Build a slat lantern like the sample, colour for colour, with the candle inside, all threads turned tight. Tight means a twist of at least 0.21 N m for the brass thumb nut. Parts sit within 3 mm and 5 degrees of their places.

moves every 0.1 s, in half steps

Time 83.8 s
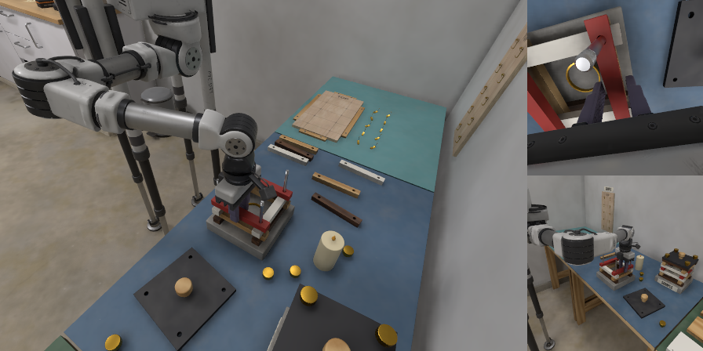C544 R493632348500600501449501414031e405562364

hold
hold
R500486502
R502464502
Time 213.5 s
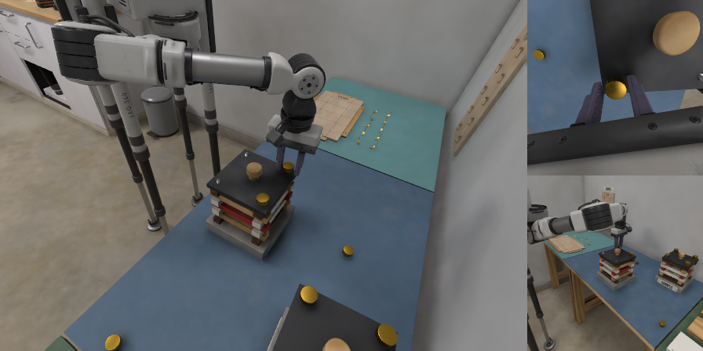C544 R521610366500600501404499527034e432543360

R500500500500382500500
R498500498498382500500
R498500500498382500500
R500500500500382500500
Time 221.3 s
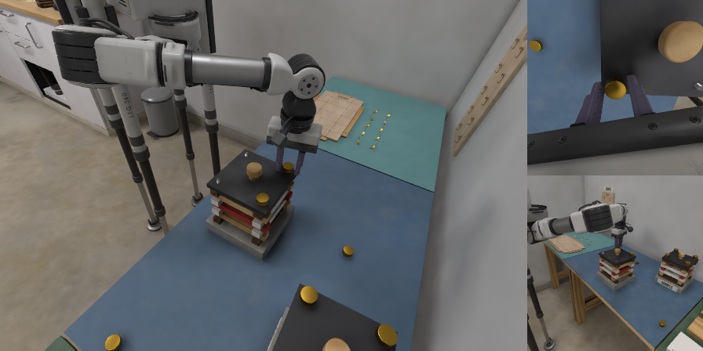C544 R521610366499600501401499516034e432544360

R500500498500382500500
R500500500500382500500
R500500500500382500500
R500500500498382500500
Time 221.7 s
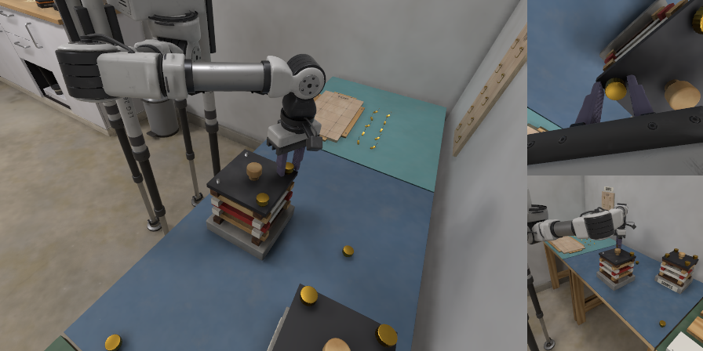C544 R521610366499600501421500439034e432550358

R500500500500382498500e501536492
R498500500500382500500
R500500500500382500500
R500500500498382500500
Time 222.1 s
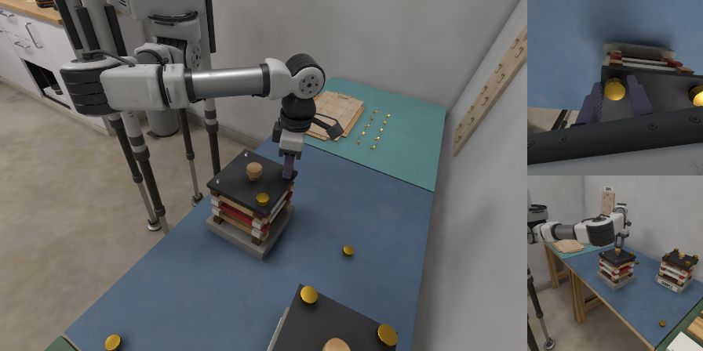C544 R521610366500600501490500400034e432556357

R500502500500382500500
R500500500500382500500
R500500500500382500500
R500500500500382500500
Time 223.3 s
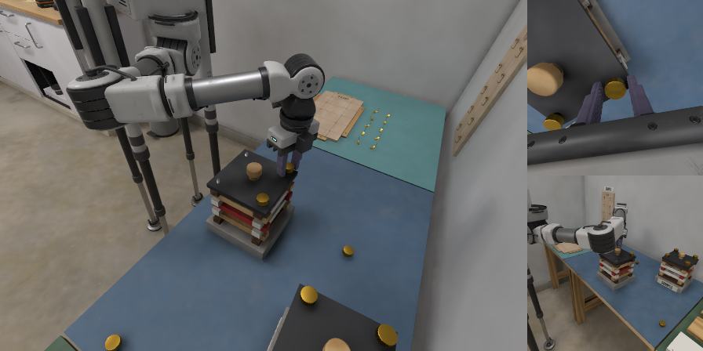C544 R521610366500600501571500570034e432562356

R500502500500382500500
R500500500500390500500
R500500500500428500500
R500500500500468500500
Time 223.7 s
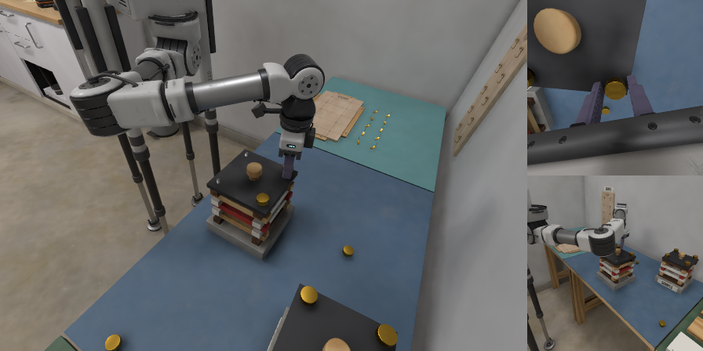C544 R521610366500600501517499599034e433565356

hold
hold
hold
R500500500500502500486
hold
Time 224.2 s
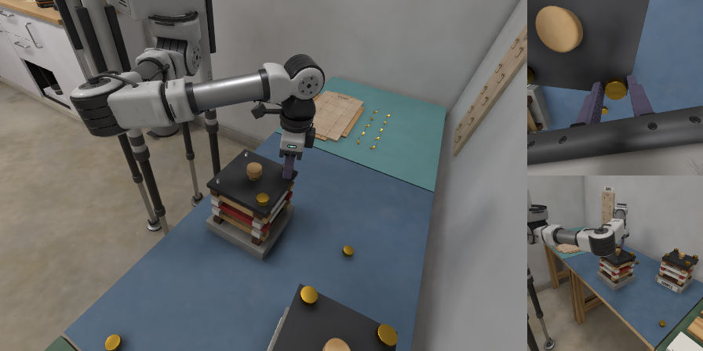C544 R521610366500600501516499599034e433565356

hold
hold
hold
hold
R500500500500524500492
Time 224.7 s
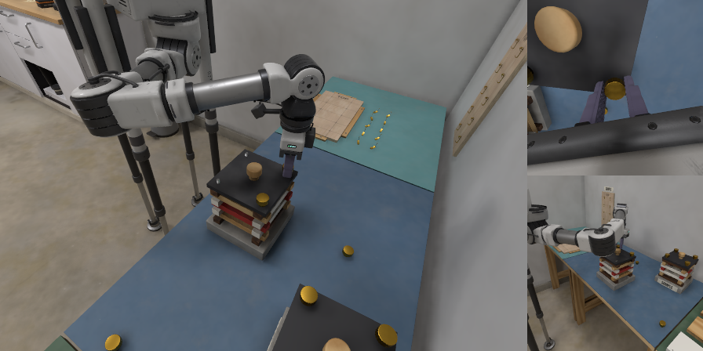C544 R521610366500600501516499599026e433565356

R500500500500568500500
R500500500500602500500
R500500500500616500500
R500500500500618500500
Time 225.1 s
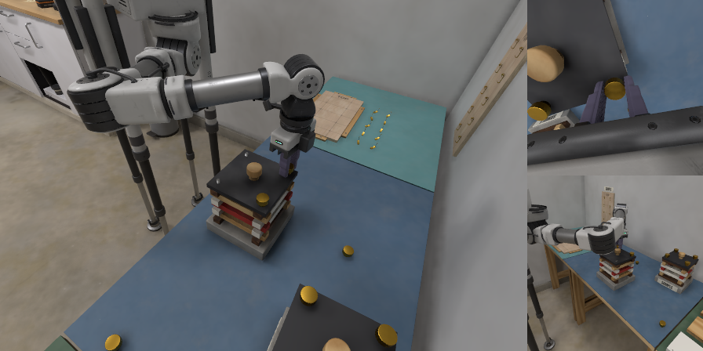C544 R521610366500600501569499573026e432563356

R500500500500618500500
R500500500500618500500
R500500500502618500500
R500500500502618500500e500486502
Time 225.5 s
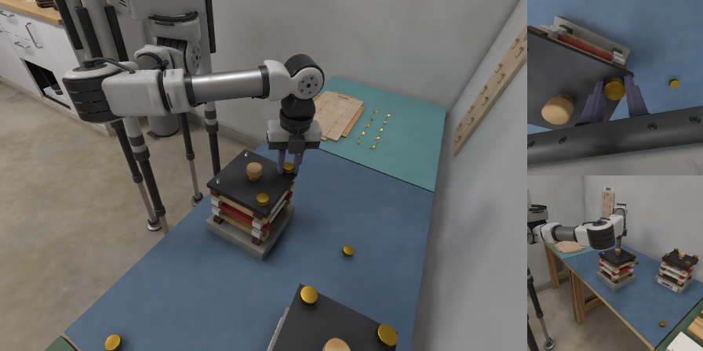C544 R521610366500600500600500500026e432558357

R500500500500618500500
R502500500500618500500
R502498500500618500500
R502498500500618500500
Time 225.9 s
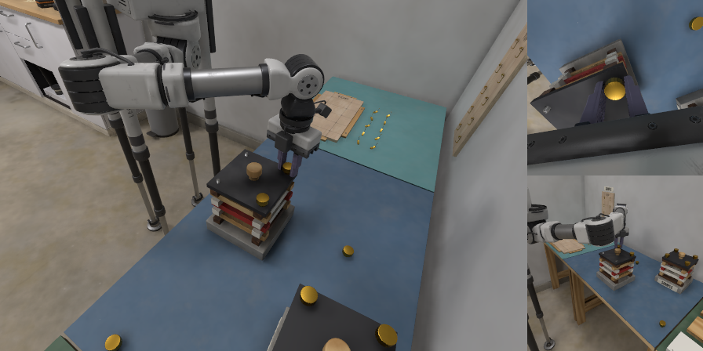C544 R521610366500600500569500427026e432555357

R502498500500618500500
R502498500502618500500
R502498500502618500500
R502498500500618500500
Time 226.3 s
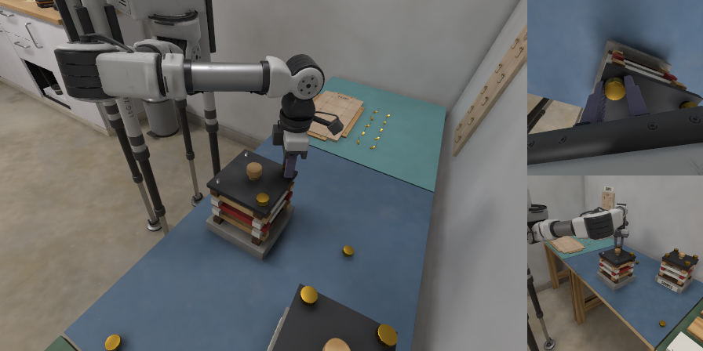C544 R521610366499600501494501400026e432549358

R502498500500618500500
R502498500500618500500
R502498500500620500500
R502498500500620500500e502486504
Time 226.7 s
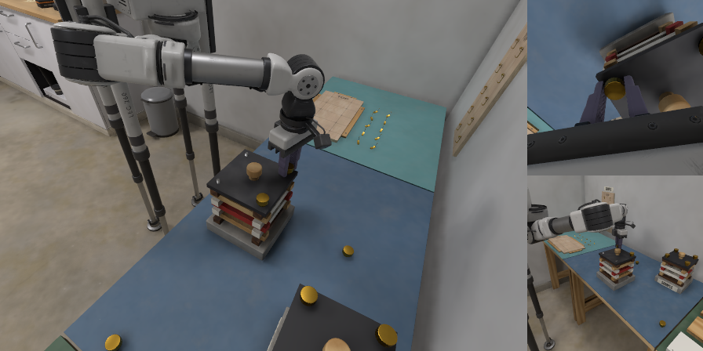C544 R521610366499600501423500436026e432543360

R502498500500618500500e500506498
R502498500500618500500
R502498500500618500500e500506498
R502498500500618500500e500506498
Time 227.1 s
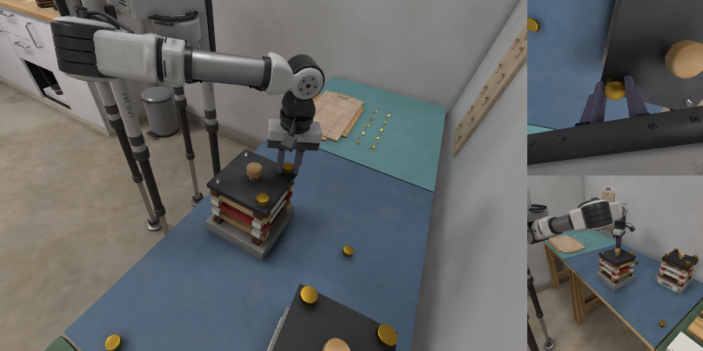C544 R521610366499600501401499512026e432543360

R502498500500618500500
R502498500500618500500
R502498500500618500500
R502498500500594500500
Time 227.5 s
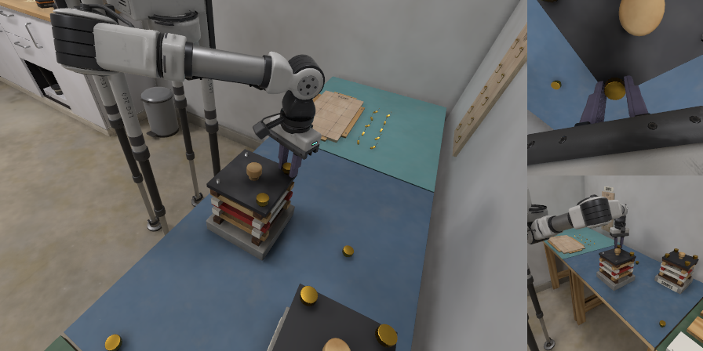C544 R521610366499600501441499580026e432539362

R502498500500550500500
hold
R502498500500502500500
hold
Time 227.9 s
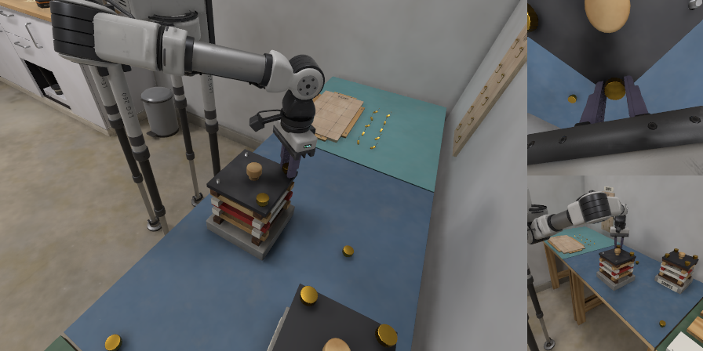C544 R521610366499600501460499592026e433536363

hold
R502498500500498500510
R502498500500498500507
hold
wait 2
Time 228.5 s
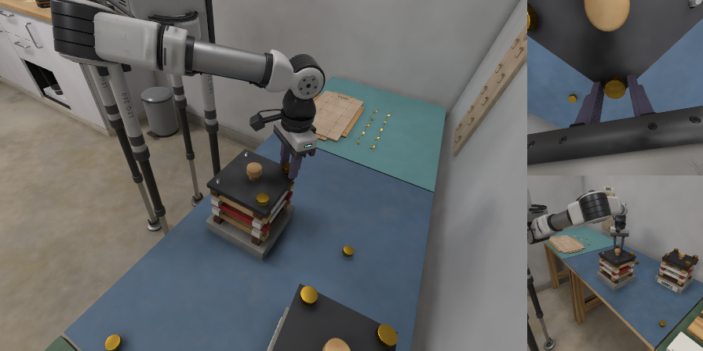C544 R521610366499600501460499592033e433536363

hold
R498500500500492500500
R498500500500454500500e495522491
R500500500500412500500
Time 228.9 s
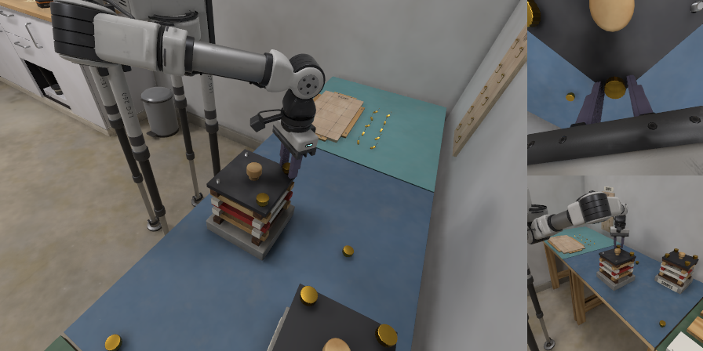C544 R521610366499600501450499587033e432538362

R500502500500388500500
R500500500500384500500
R500500500500382500500
R500500498500382500500
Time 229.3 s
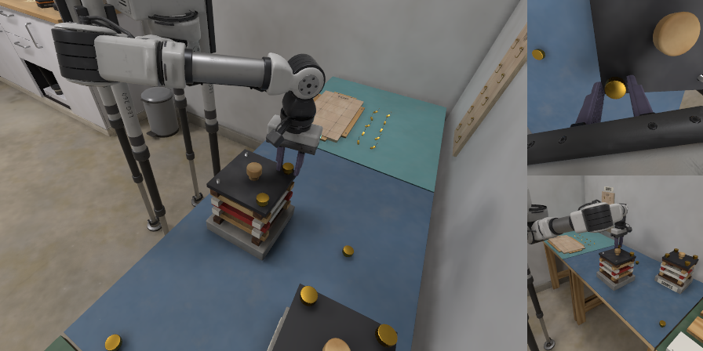C544 R521610366499600501403499526033e432545360

R500502500500382500500
R500500500500382500500
R500500500500382498500e499534492
R500500500500382500500
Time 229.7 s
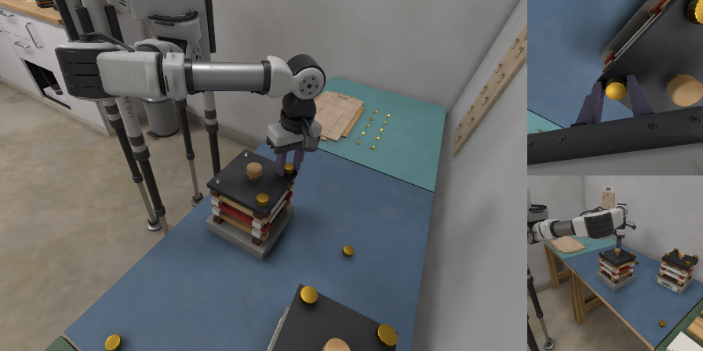C544 R521610366499600501415500447033e432551358

R500500500500382500500
R500500500498382500500
R500500500500382498500
R498500500500382500500
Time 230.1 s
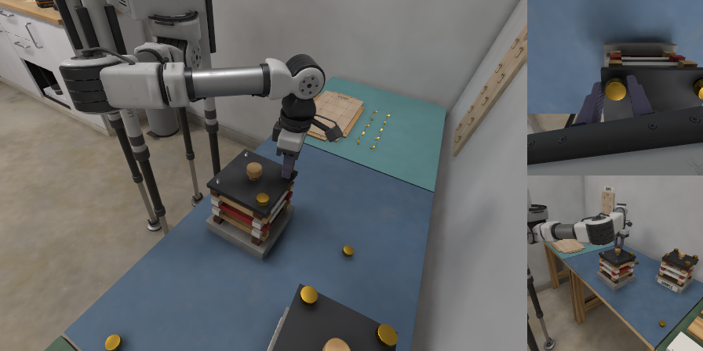C544 R521610366500600501480501402033e432556357

R498500500500382500500
R500500500500382500500e500524496
R500500500500382500500
R502500500500382500500
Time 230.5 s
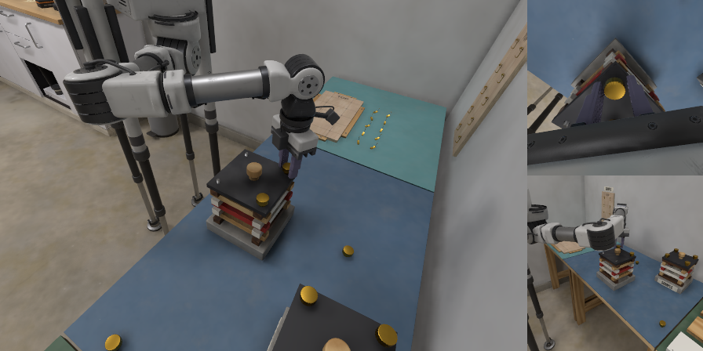C544 R521610366500600501558501418033e432560356

R500500500498382500500
R500500500500382500500
R498500500500382500500
R500500500500382500500
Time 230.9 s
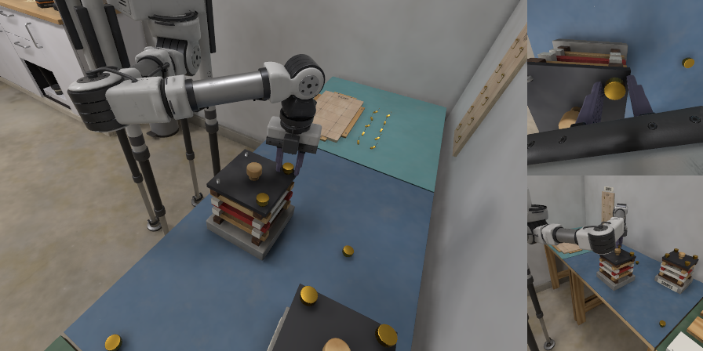C544 R521610366500600501599501486033e433563356

R500500500500380500500e500500500
R500500500500380500500e498486502
R500500500500382500500
R500500500500382500500
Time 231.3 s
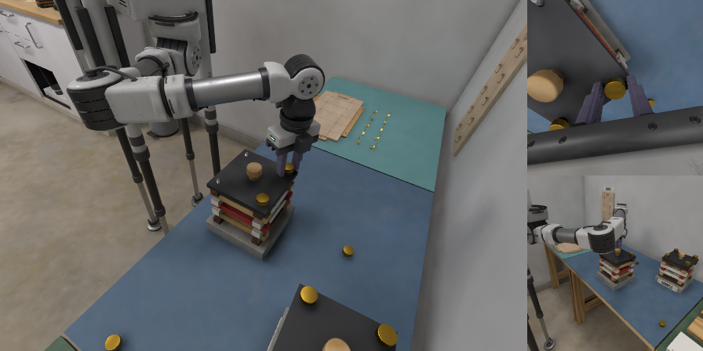C544 R521610366500600501578500563033e433563356

R500500500500382500500
R500500498498390500500
R500500500498428500500
R500500500500468500500
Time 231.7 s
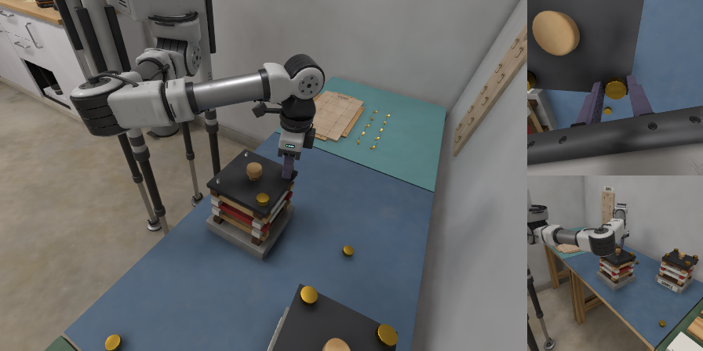C544 R521610366500600500519500598033e433565356

hold
R500500500
hold
R500500500500502500486
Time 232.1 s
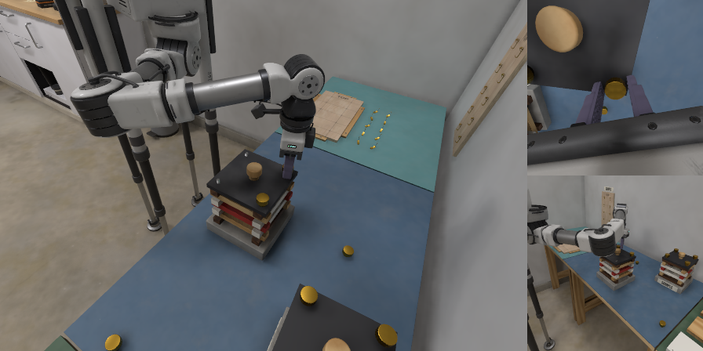C544 R521610366500600501516499599033e433565356

hold
hold
hold
hold
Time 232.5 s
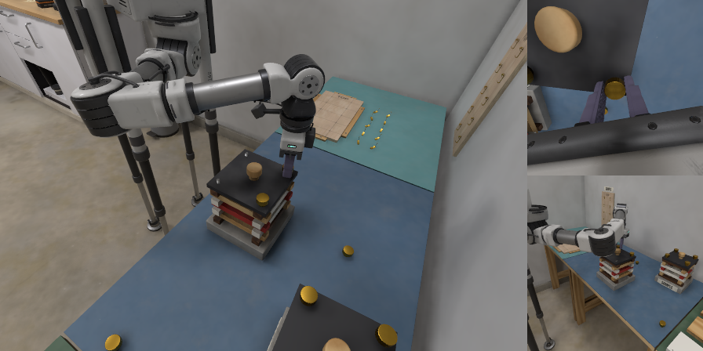C544 R521610366500600501516499599027e433565356

hold
R500500500500524500500
R500500500500568500492
R500500500500602500500
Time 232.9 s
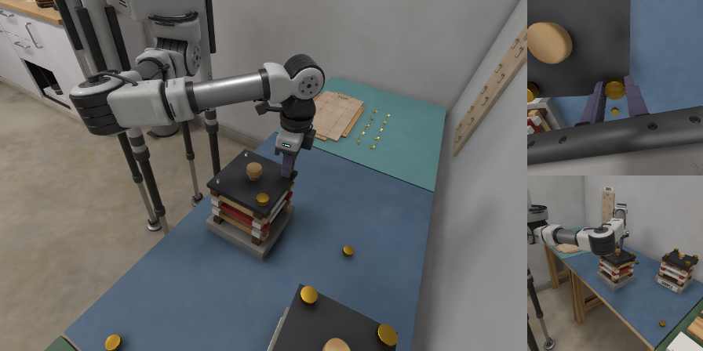C544 R521610366500600501544499590026e433565356

R500500500500616500500
R500500500500618500500
R500500500500618500500
R500500500500618500500
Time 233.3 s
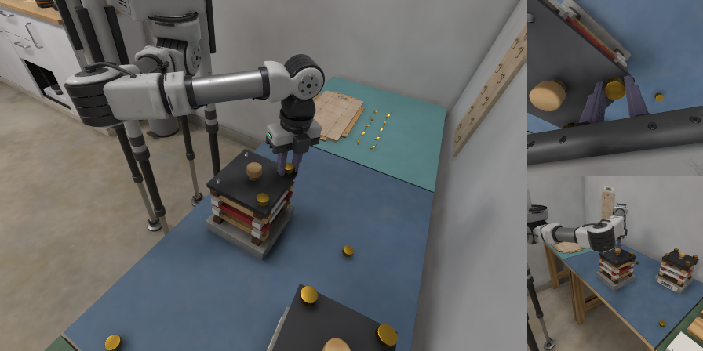C544 R521610366500600500595500530026e432561356

R500500500500618500500
R500500500500618500500
R500500500500618500500e500486502
R502500500502618500500
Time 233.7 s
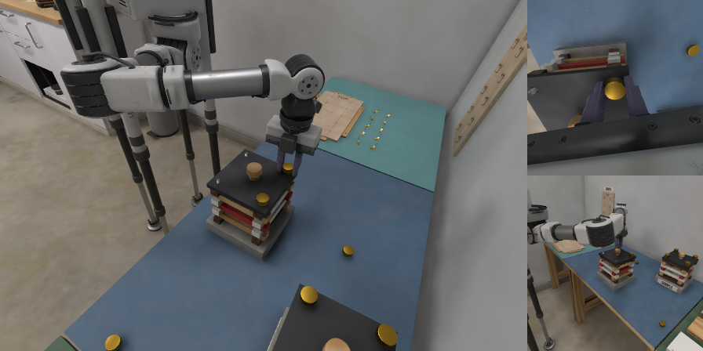C544 R521610366499600500587501452026e432557357

R502500500502618500500
R502500500500618500500
R502500500500618500500
R502500500500618500500
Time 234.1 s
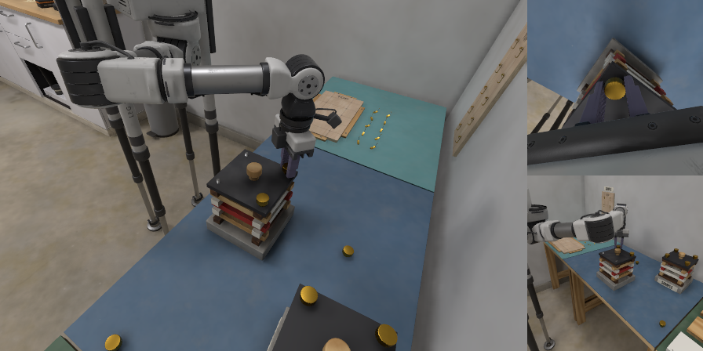C544 R521610366499600501525501403026e432553358

R502500500500618500500
R502500500500618500500
R502500500500618500500
R502500500500620500500
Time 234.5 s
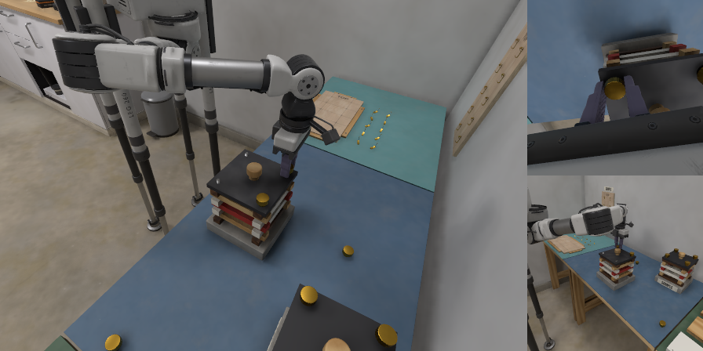C544 R521610366499600501447500415026e432547359

R502500500500620500500
R502500500500618500500e502484504
R502500500500618500500e500504498
R502500500500618500500
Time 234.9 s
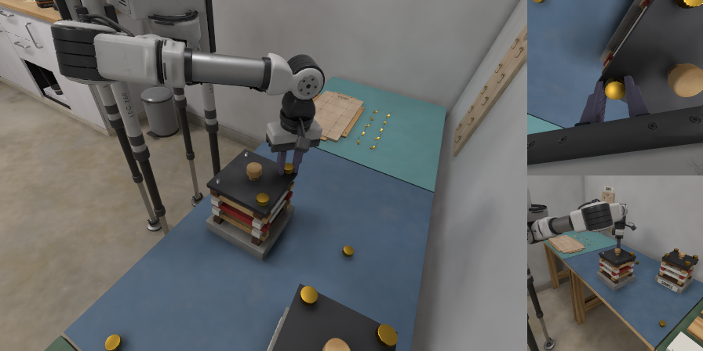C544 R521610366499600501402499482026e432543360

R502500500500618500500e500496502
R502500500500618500500e500504498
R502500500500618500500
R502500500500618500500
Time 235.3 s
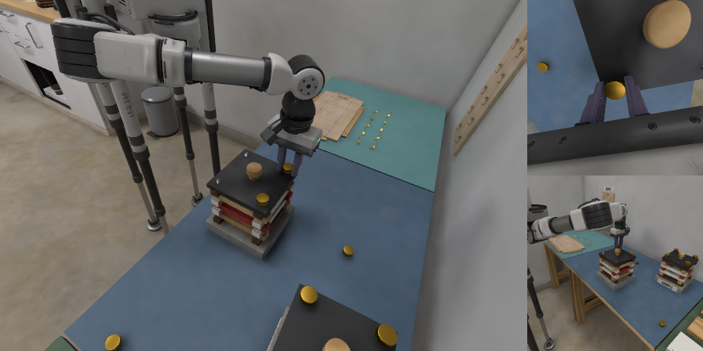C544 R521610366499600501419499559026e432542360

R502500500500618500500e503472510
R502500500500594500500
R502498500500550500500
R502498500500516500500
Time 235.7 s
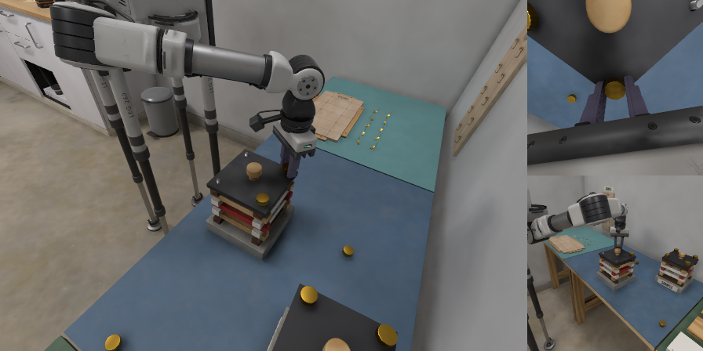C544 R521610366499600501460499592026e432538362

hold
hold
R502498500500498500510
R502498500500498500507
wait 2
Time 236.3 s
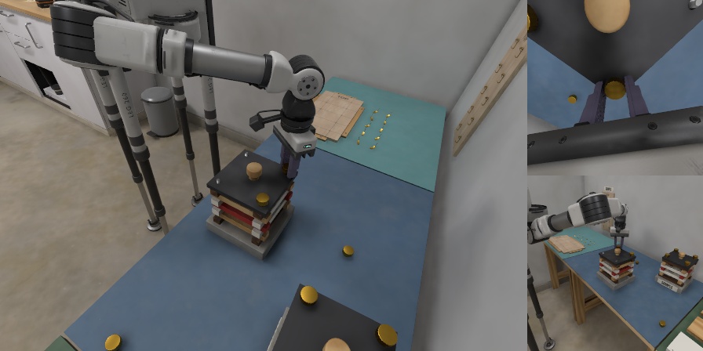C544 R521610366499600501460499592033e432538362

hold
R500500500
R500500500500492500500
R500500500500454500500
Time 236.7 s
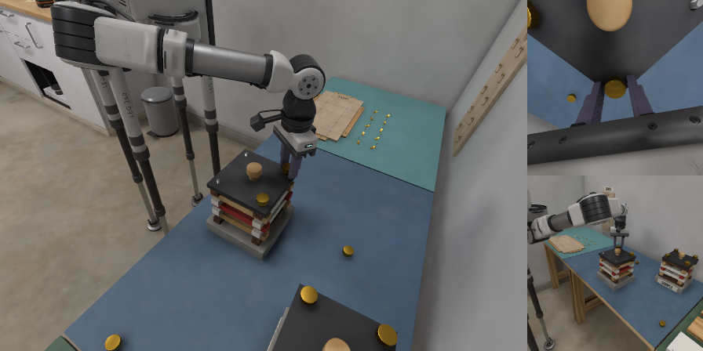C544 R521610366499600501456499590033e433538362

R500500500500412500500
R498502500500388500500
R498502498500384500500
R500500500500382500500
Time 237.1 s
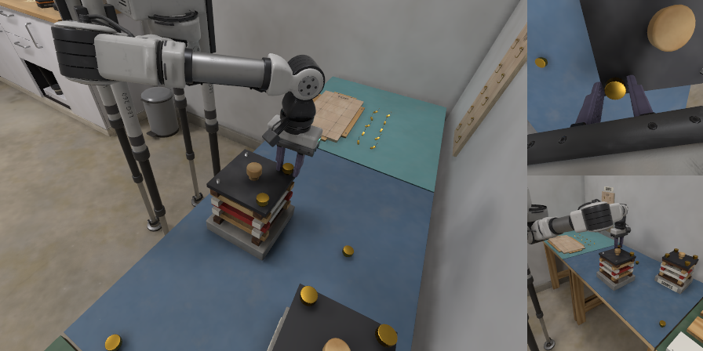C544 R521610366499600501407499536033e432543360

R500498500500382500500
R500500500500382500500
R500500500500382500500e499536490
R500500500500382498500
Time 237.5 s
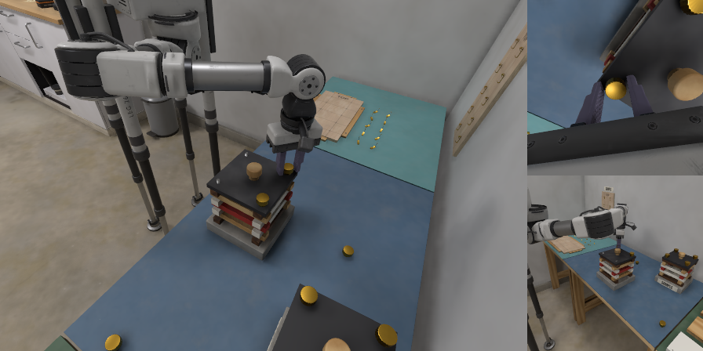C544 R521610366499600501410500456033e432549358

R500502500500382500500
R500502500498382500500
R500500500498382500500
R500500500500382500500
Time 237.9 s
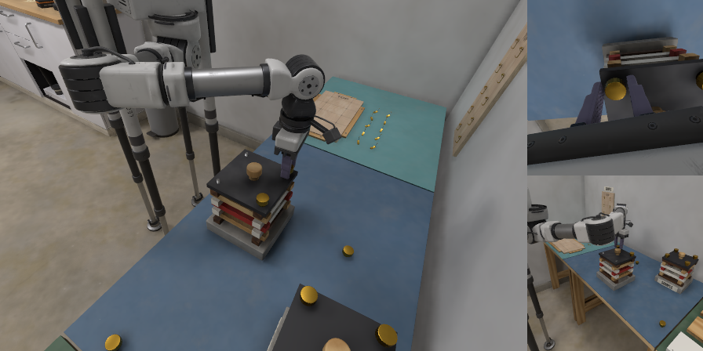C544 R521610366500600500470500405033e432555357

R498500500500382500500
R500500500500380500500
R500500500500382500500e502526496
R500500500500382500500
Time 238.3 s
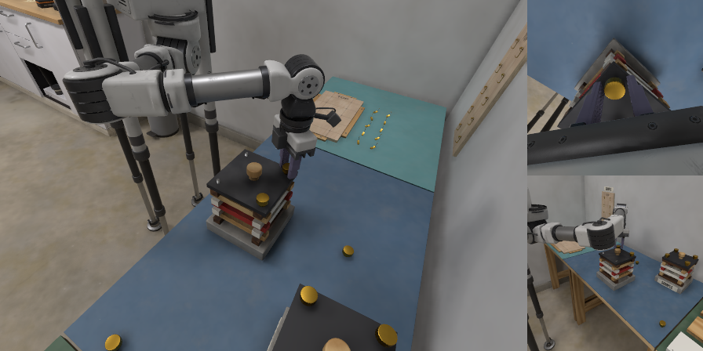C544 R521610366500600501549501413033e432559356

R500500500500382500500
R500500500500382500500
R500500500500382500500
R500500500500382500500
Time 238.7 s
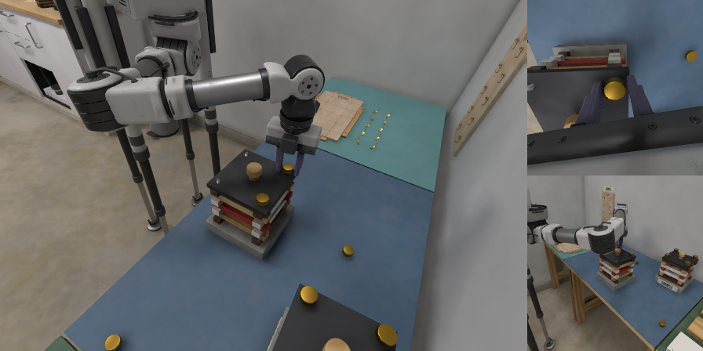C544 R521610366500600501597500476033e433563356

R500500500500382500500
R500500500500382500500e500498500
R500500500500382500500e496484502
R500500500498382500500
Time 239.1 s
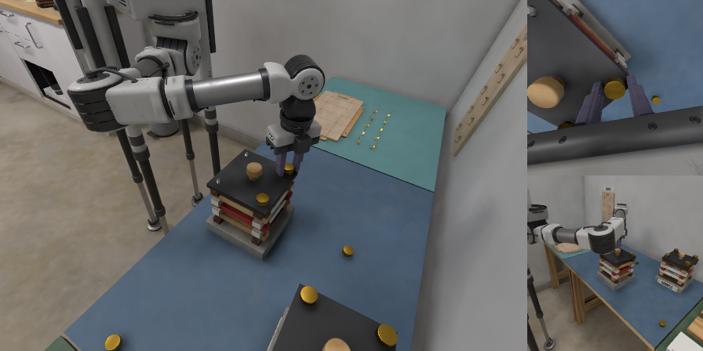C544 R521610366500600501584500554033e433563356

R500500500498380500500
R500500500500380500500
R500500498500390500500
R500500500500428500500
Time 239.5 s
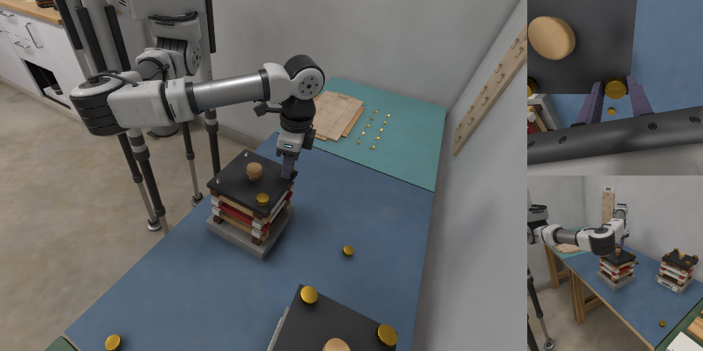C544 R521610366500600501522499598033e433565356

hold
R500500500500494500500
hold
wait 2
R500500500500500500486
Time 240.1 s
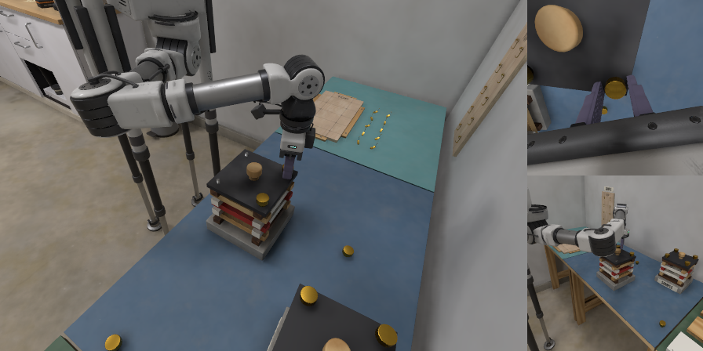C544 R521610366500600501515499599033e433565356

hold
hold
hold
hold
hold
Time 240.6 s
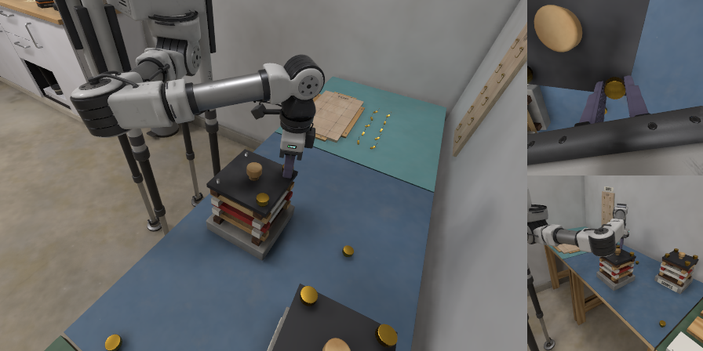C544 R521610366500600501515499599027e433565356

R498500500500524500492
R500500500500566500500
R500500500500598500500
R500500500500612500500
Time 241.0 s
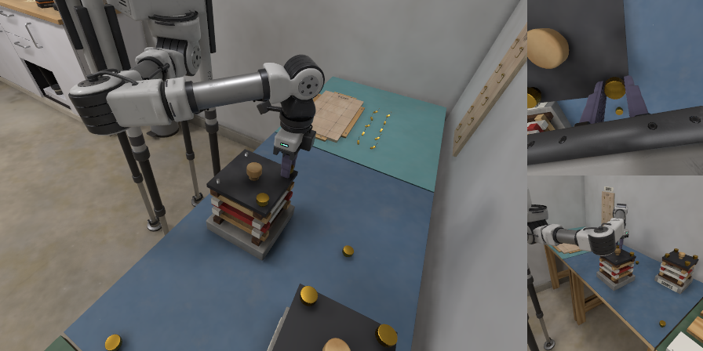C544 R521610366500600501551499586026e433564356

R500500500500614500500
R500500500500614500500
R500500500502614500500
R500500500502612500500
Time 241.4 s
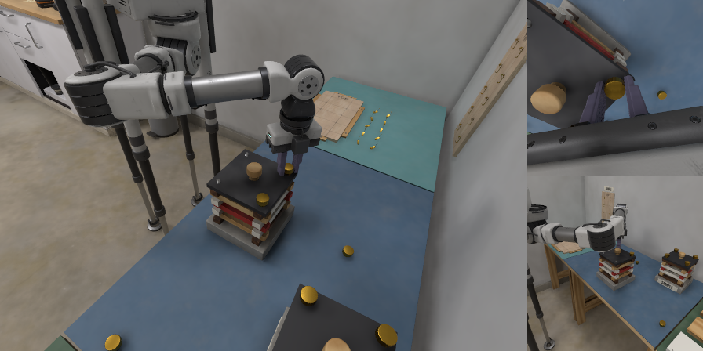C544 R521610366500600500597500525026e432560356

R500500500500612500500
R500500500500614500500e500486502
R502500500500614500500
R502500500500614500500
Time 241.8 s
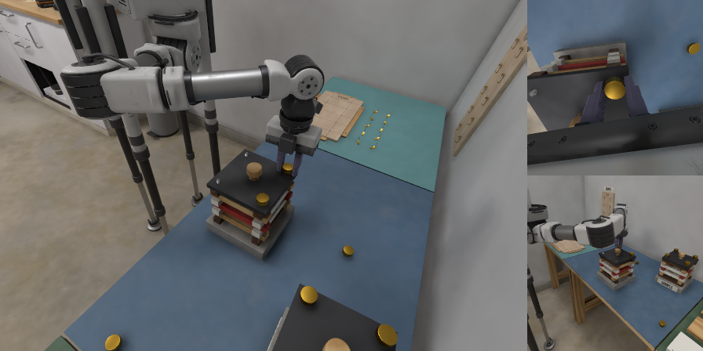C544 R521610366500600500587500450026e432557357

R502500500500614500500
R502500500500614500500
R502500500500612500500
R502500500502612500500
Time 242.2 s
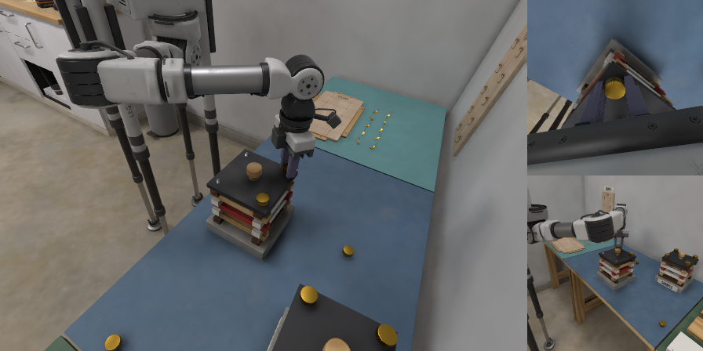C544 R521610366499600500526500403026e432552358

R502500500502614500500
R502500500500614500500
R504500500500614500500
R504498500500614500500
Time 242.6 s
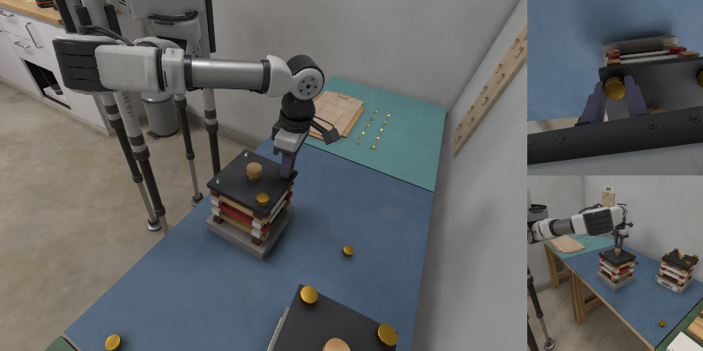C544 R521610366499600501450500413026e432546359

R504498500500614500500
R502498500500614500500e499484506
R502498500500614498500e498504500
R502498500500616498500
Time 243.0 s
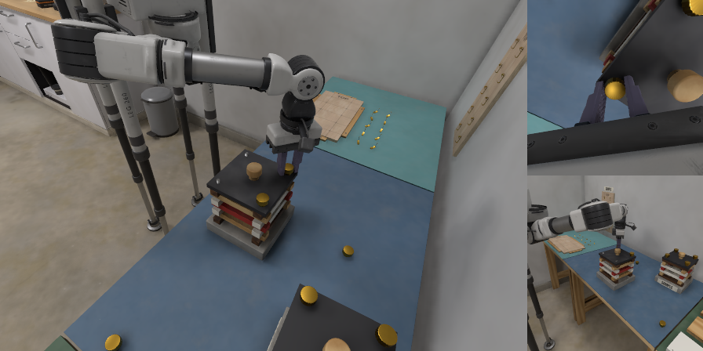C544 R521610366499600501404500473026e432543360

R502500500500616500500e502496500
R502500500500616500500e502506498
R502500500500592500500
R502500500500550500500
